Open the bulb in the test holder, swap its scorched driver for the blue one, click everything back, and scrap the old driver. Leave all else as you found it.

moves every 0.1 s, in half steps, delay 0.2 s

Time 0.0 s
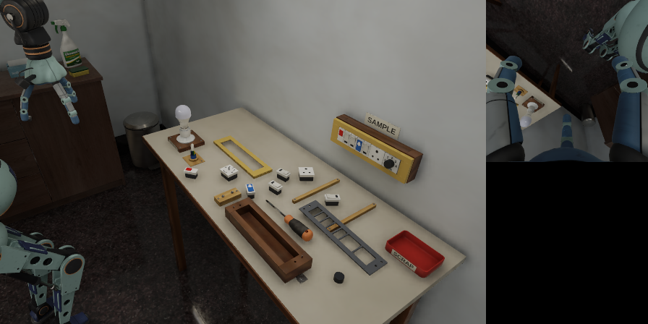C535 R372610468500600499421501561142t500418647i571541647m429541647e294512487

hold
B503498498
B511494492
B522489483
B532483475
B541478468
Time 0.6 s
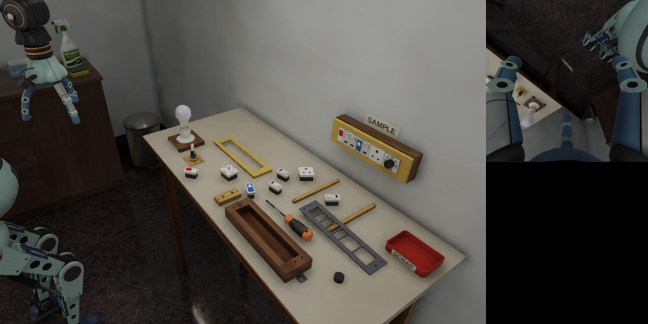C535 R374610468500600499422501562142t500418647i571541647m429541647e296512487

B548474463
B552471460
B556469457
B557469456
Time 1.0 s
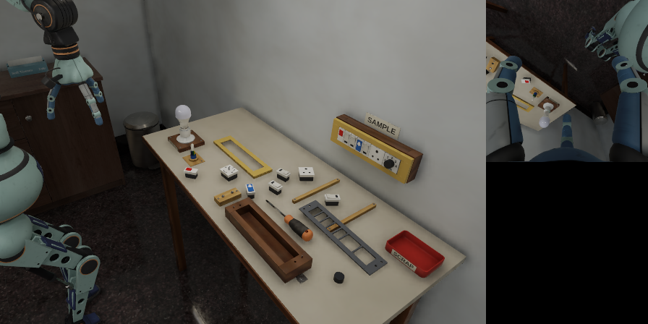C535 R392610468500600499429501570142t500418647i571541647m429541647e314512494

B554470458
B550472461
B545475464
B538479470
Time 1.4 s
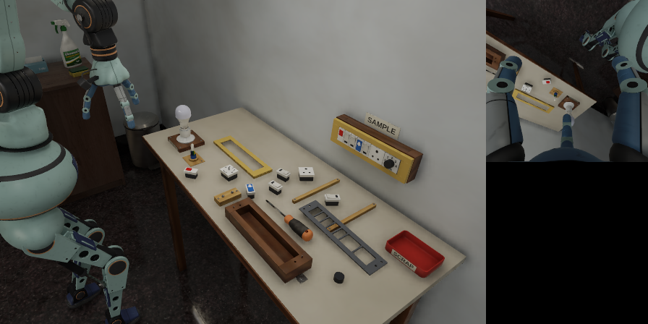C535 R415611465500600499438501579142t500418647i571541647m429541647e341512501

B529484477
B520489485
B509496493
hold
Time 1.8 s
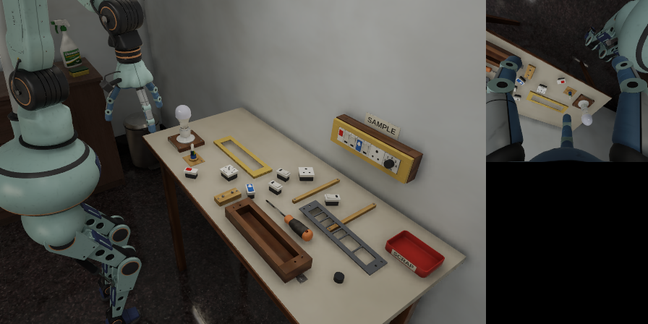C535 R430611460499600499445500584142t500418647i571541647m429541647e361512503

hold
hold
hold
hold
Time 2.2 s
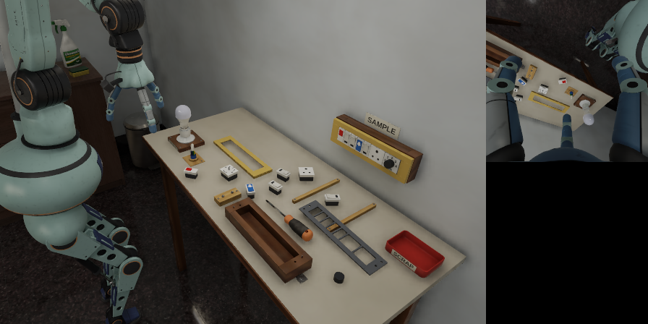C535 R430610460500600499446501584142t500418647i571541647m429541647e363512503

hold
hold
hold
hold
hold
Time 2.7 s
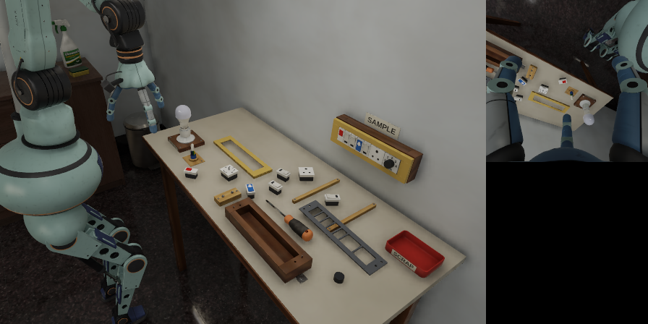C535 R430610460500600499446501584142t500418647i571541647m429541647e363512503

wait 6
R502506517500502500500t500509500i492495500m508495500
R505512540500504500500t500512500i490494500m510494500
R508520565500506500500t500511500i490495500m510495500
R509526585t500508499i491495499m509495499
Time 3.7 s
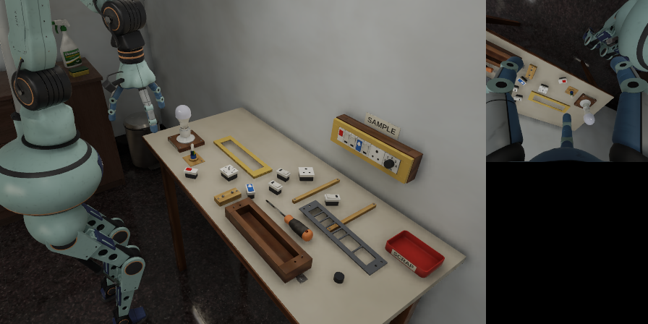C535 R431611462500600499447501585137t500423647i566538647m434538647e363512503

R510530596502504499500t500506500i491495500m509495500
R514532603503506501500t500505500i491494500m509494500
R513532606503506501500t500506500i490494500m510494500
R513532606502506499500t500507500i490494500m510494500
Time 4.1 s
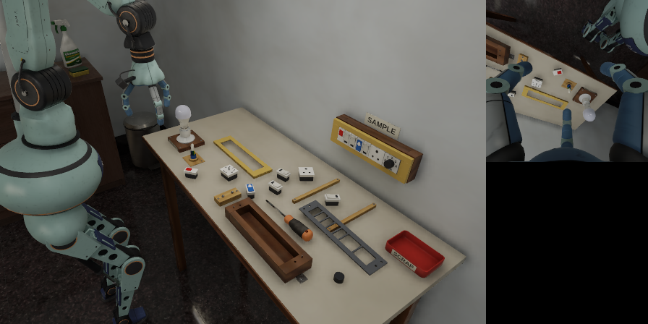C535 R433617481500600499450501586112t500434647i554532647m446532647e360512505

R512532604502506499500t500508500i490495500m510495500
R513532606t500508500i490494498m510494498
R514532607503504501500t500508500i494497499m506497499
R515534605503506501500t500508500i496497499m504497499
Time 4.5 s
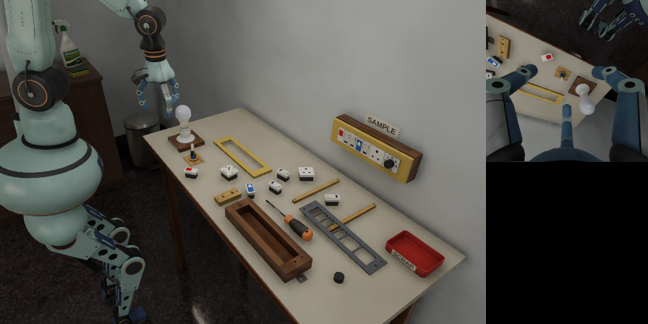C535 R436624504500600499454501589088t500443647i543525647m457525647e363513505

R513534606502506499500t500509500i497498498m503498498
R515532605502506499500t500504499i498499500m502499500
R514532603t500510499i485491495m515491495
R514530598503504501500t500504498i499500499m501500499
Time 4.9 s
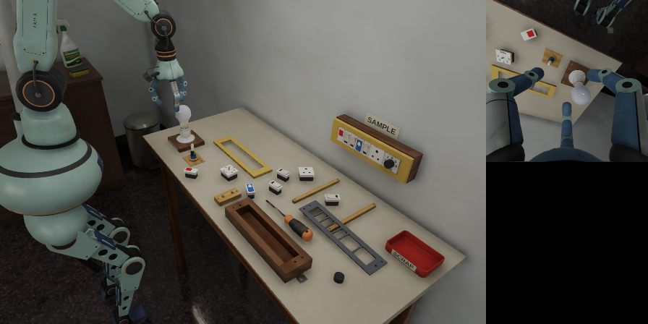C535 R439631527500600499457501590072t500453647i537521645m463521645e372515509

R511524580503506501500t500511499i489494496m511494496
R507518555502506499500t500500498i507504501m493504501
R504510530
hold
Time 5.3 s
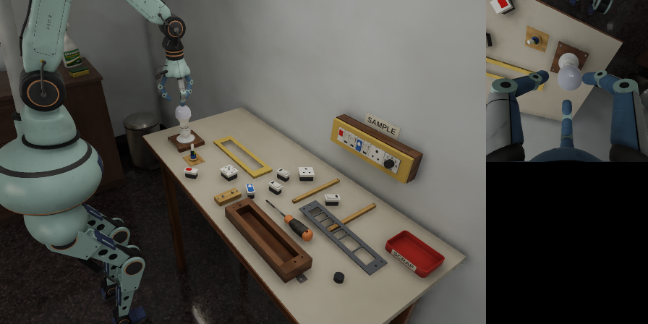C535 R441637547499600499460501592054t500462645i529517642m471517642e381519516

hold
hold
R504524503
R506548504
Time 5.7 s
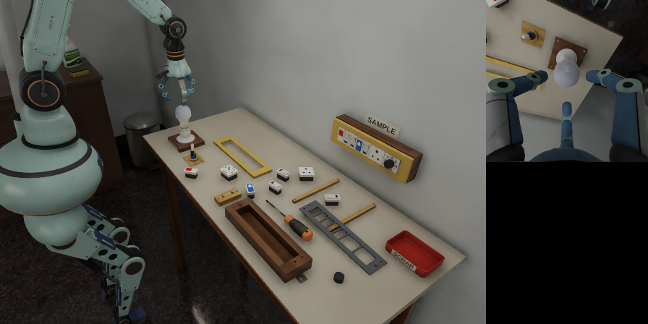C535 R442638549500600500461500592067t500458644i536521644m464521644e382520518

R504560503
R503556501
R500544500
R500530500
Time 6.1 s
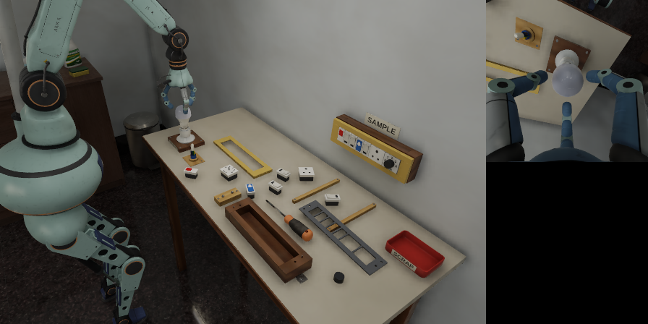C535 R442648549500600500461500592067t500458644i536521644m464521644e388523520

R500516500
hold
hold
Rt500503497i496498494m504498494
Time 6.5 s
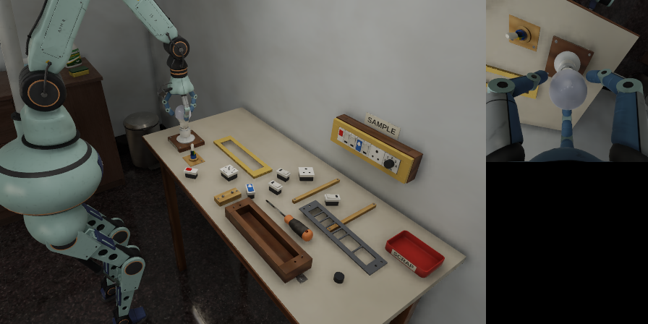C535 R442654549500600500461500592067t500458644i536521644m464521644e392525523

Rt500505494
Ri496498494m504498494
Rt500504495i496498494m504498494
Ri495497495m504497495
Rt500502498i500500501m501500500
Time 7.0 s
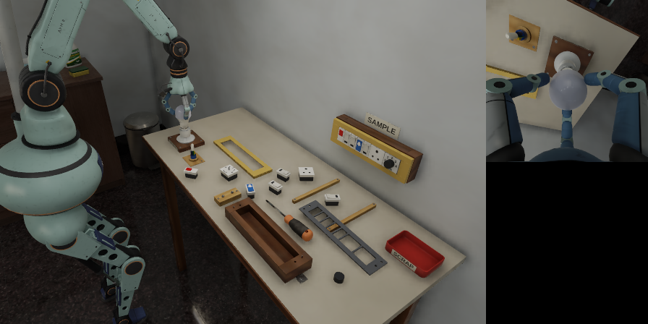C535 R442654549500600500461500592058t500463639i532519638m468518638e392525523

Rt500502497
Rt500503497
Rt500503498m500500501
Rt500503499
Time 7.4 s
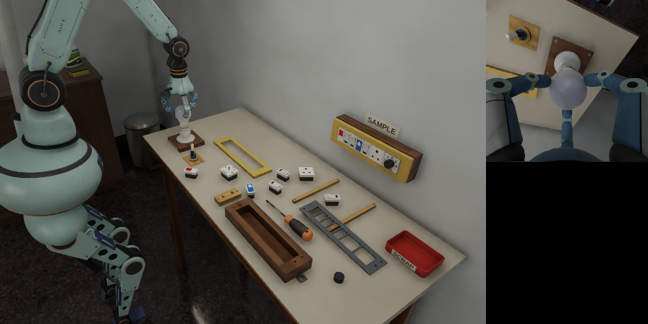C535 R442654549500600500461500592055t500466635i532518637m469518636e392525523

Rt500507499i487492495m512493495
Rt500515495i476486487m523486487
Rt500521490i469482479m530482479
Ri470483481m529484481
hold
Ri471483482
hold
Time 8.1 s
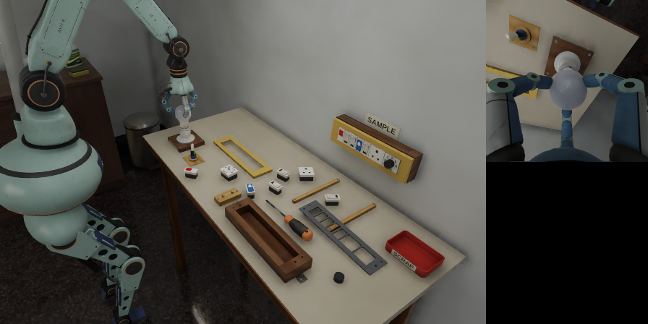C535 R442654549500600500461500592049t500469634i529517636m471516636e392525523

hold
R500496500
R500492500
R500488500
R500486500
R500482500
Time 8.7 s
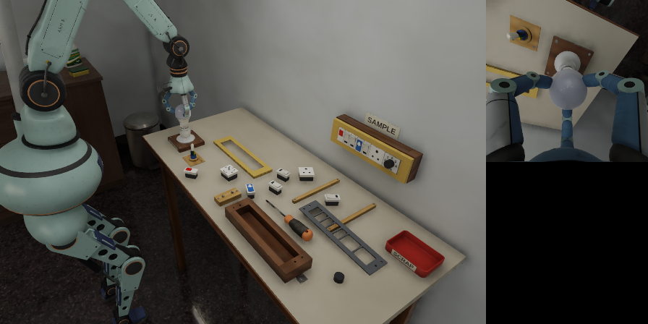C535 R443653549500600500461500592049t500468635i530516636m472517635e391525522

R500478500i470485482m527484482
R500472500
R500470500
R500480500
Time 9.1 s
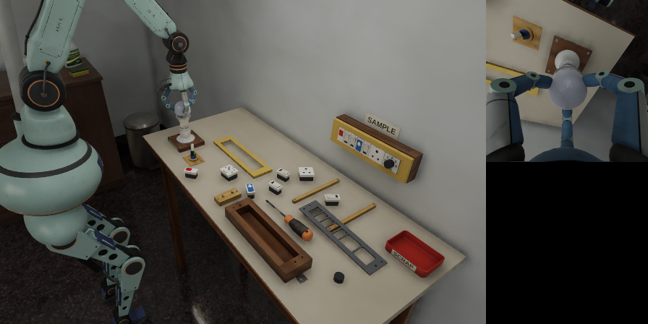C535 R443649549500600500461500592049t500468635i530516636m472517635e389523521

hold
hold
R500500500
R501498502
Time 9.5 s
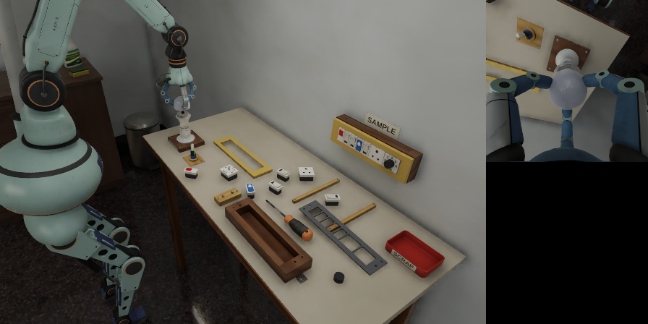C535 R442645549500600500461500592049t500468635i530516636m472516635e387522520

R506486513t500521488m527483483
R512478528
R524490553
R537510573
R541534582
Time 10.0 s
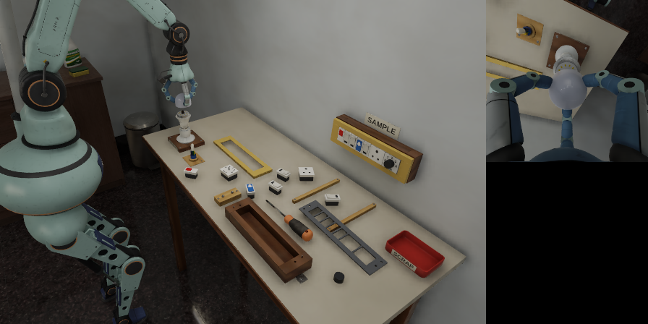C535 R444642552500600500461500592049t500468635i530516636m472516635e386522520

R539554581
R534570572
R529580562
R522588545
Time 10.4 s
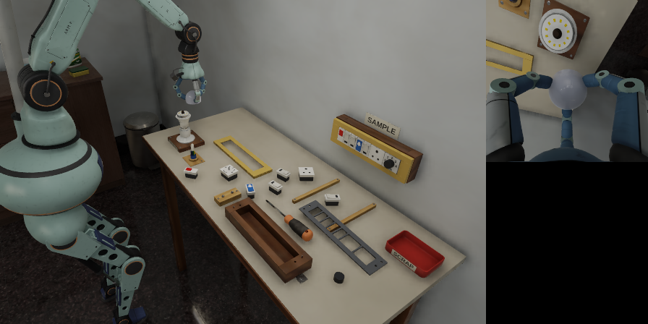C535 R452648569500600499461501592049t500468635i529516636m472516636e396531531

R517594534
R512592523
R506582513
R503562505t500522487i471485483m527483483
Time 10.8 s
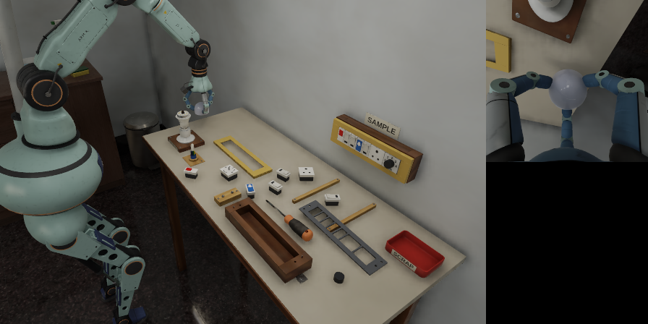C535 R457667580499600499461501592049t500468635i529516636m472516636e407545541

R501544502
R500526500
R500518500t500517491i477488489m521487488
Rt500506497i492495497m508495497
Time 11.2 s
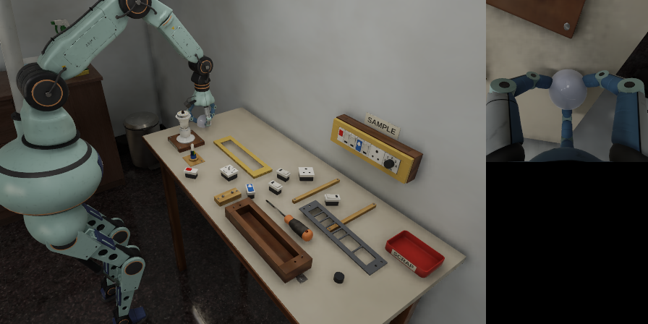C535 R458682582500600500461500592049t500468635i529517636m472516636e412554546

Rt500499502i501500502m500500502
Rt500497504i502501504m498501504
Rt500495507i503502507m496502507
Rt500494506i504503507m495503507
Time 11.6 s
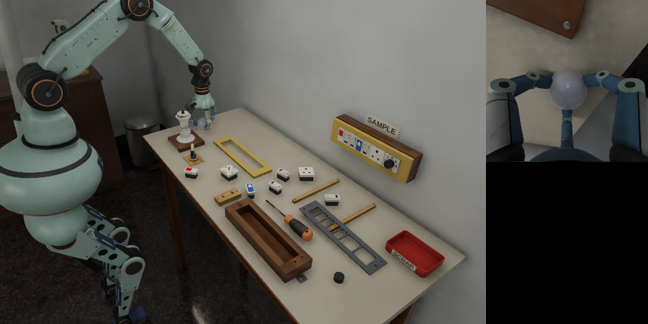C535 R458684582500600500461500592051t500468635i531517637m471517636e413556546

Ri504503505m495503505
Ri501501500m498501501
hold
Ri502501498m499500498
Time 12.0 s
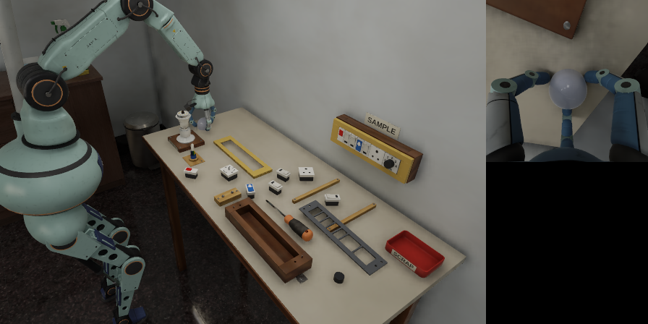C535 R458684582500600500461500592062t500462642i534519644m465520644e413555546

Rt500498501i501501499
Rt500498500
Rt500499500
hold
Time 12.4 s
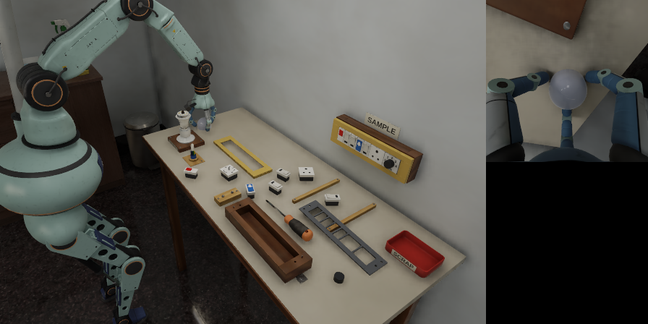C535 R458684582500600500461500592066t500459643i536521643m464520642e413556546

Rm500500501
R502498499
R500482500
R499462498m501500500
R498438496
R497418495t500503498i496497494m505498494
R493404486t500506493
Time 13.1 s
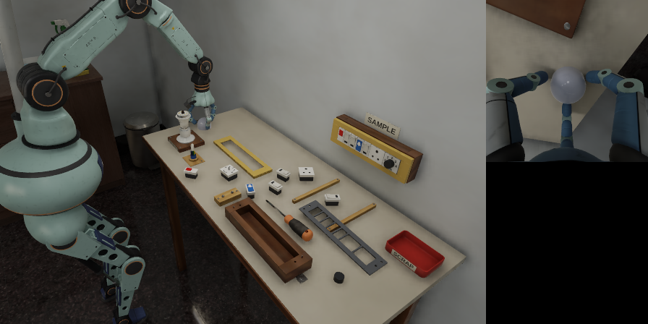C535 R458680582500600500461500592066t500459643i536521643m464520643e411553545

R487402473i496498494m504498494
R478410455i496498494m503498494
R470420441
R464440429t500501499m502499497
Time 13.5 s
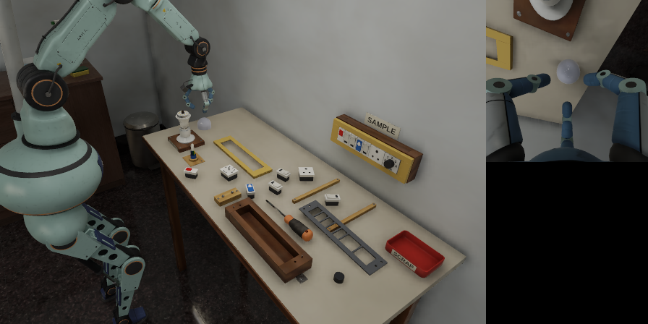C535 R457660578500600500461500592055t500465637i531518637m469518637e404540539

R460458415t500502498
R455484411t500503499i498499499m503498499
R457508414t500504501i492496497m508495497
R472530440t500500499i500500501m499500500
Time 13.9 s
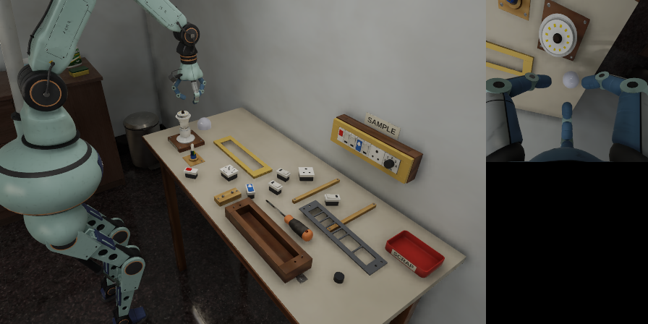C535 R449646563501600500461500592050t500466635i528516633m472517633e393527527

R487540471i502501501m498501501
R496538491t500499498
R499528498
R500514500
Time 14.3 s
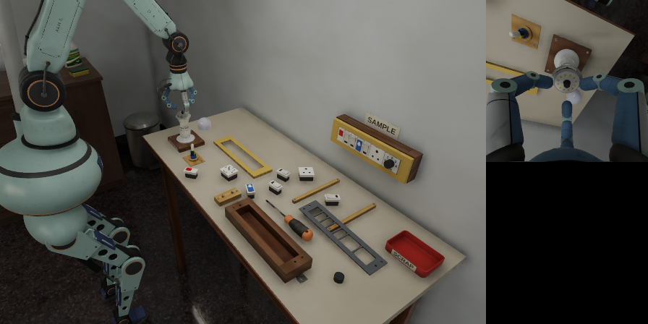C535 R442651550500600500461500592045t500468634i526515633m474515632e390524522

R500504500
hold
hold
R500504500
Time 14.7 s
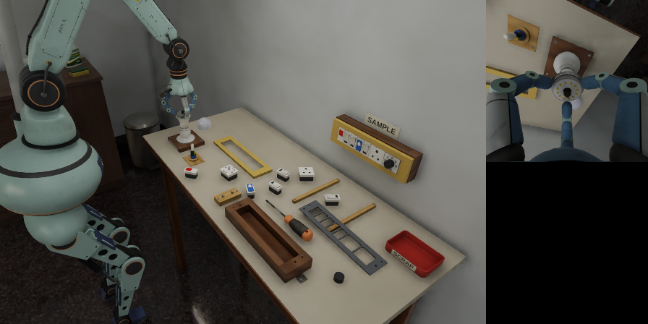C535 R442655549500600500461500592048t500468633i528516633m473516633e392526523

R500508500t500505500i496498500m504498500
hold
R501502502i495497500m505497500
Rt500507500i499500500m500500499
Rt500506497i493496496m507496496
